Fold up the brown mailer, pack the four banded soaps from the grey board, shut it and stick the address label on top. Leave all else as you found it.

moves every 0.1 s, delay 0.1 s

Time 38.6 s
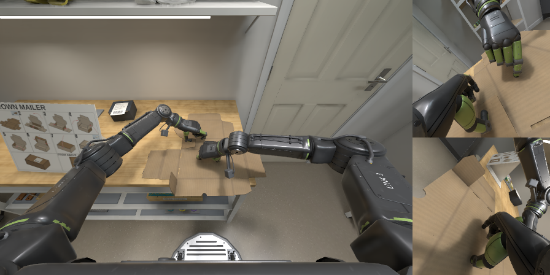C548 R502636337503596528401499515046t512505624i513589625m506544573r490541565l478539559e595572301 L486634367518598500402518499029t516483607i516422608m506456574r490459566l478461560e424584303 E500548

L479488501500500507500
L480494501500500506500
L483495501500500505500
L489497501499500503500e495492501
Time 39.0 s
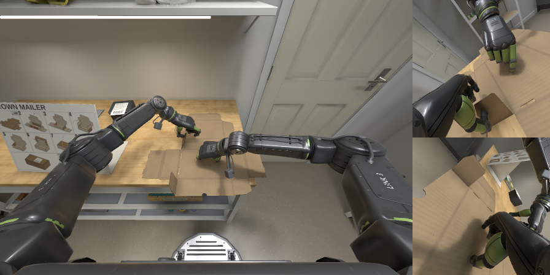C548 R502636338503596528401499515046t512505624i513589625m506544573r490541565l478539559e595572301 L477629367507600500400507499030t516484607i516422608m506456574r490459566l478461560e419579304 E500548

hold
hold
hold
R506503499497501497500t504503500i502499501 Lt499504505i499495507
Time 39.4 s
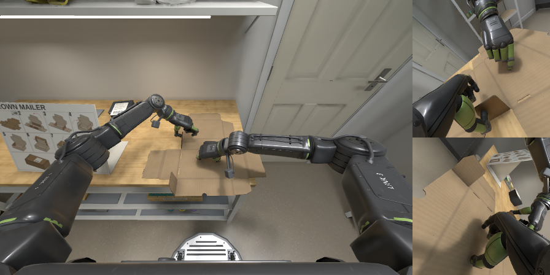C548 R502635337503596528401499515046t512505624i513589625m506544573r490541565l478539559e595572301 L475628367506600500400506499030t516484607i516422608m506456574r490459566l478461560e417577304 E500548

R507490500t504516497i503487501m500500498r500500498l501501499 L498499501t500508512i499487517
R505477500498501498500t504530494i504469498m500500497r500500497l501501497 L491495500500498501500t498512516i500491515
R505469497499502500500t504536490i504462493m500500497 L485488497501496502500t499509512
R515478488499505504500t499485500i499516499m500499500r500500499l501500500 L491479489502497502500t500505505i500499502
